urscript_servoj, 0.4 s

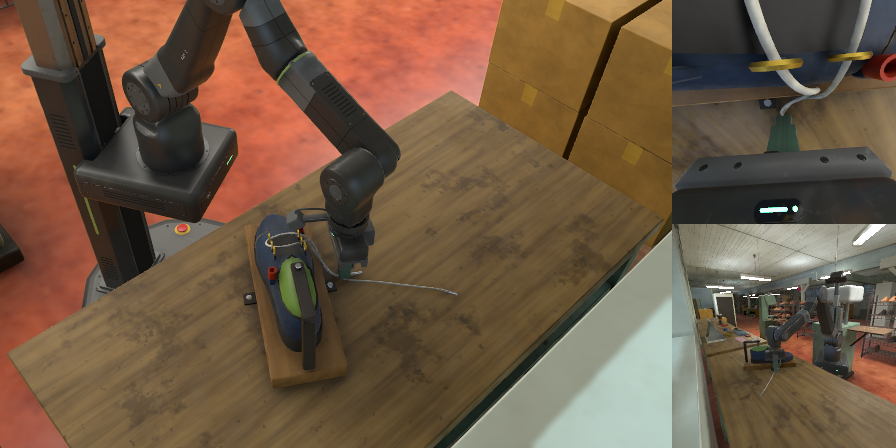R joints 25 44 72 0 64 126, 545 -299 16, 0 1 -100, -47 88 1, 0. Torso joints 378. Camera 699 -1028 946, -16 66 -74, 96 27 3
servoj([0.4396, 0.7717, 1.2495, 0.0050, 1.1240, 2.2053])
rq_move(255)
set_torso([0.378])

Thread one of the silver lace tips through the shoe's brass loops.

servoj([0.4388, 0.7719, 1.2484, 0.0052, 1.1255, 2.2059])
